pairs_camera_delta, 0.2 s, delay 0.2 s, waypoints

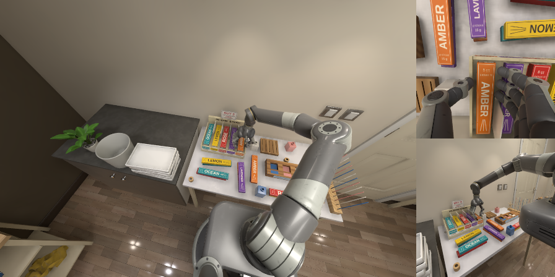R 246 40 1020, -6 66 75, -97 -20 10, 48, tips 0 -38 176, 30 33 178, 0 33 178, -30 33 179. Base. Camera 950, 0 -61 -80

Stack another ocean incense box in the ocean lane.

position x=-10 y=-3 z=-19 rotation rx=+0.3 ry=-0.3 rz=-0.2 grip=+4 thumb thumb_x=+0 thumb_y=+0 thumb_z=+0 index index_x=+0 index_y=+3 index_z=+0 middle middle_x=+0 middle_y=+3 middle_z=+0 ring ring_x=+0 ring_y=+3 ring_z=+0 | base forward=+0 left=+0 turn_left=+0.0
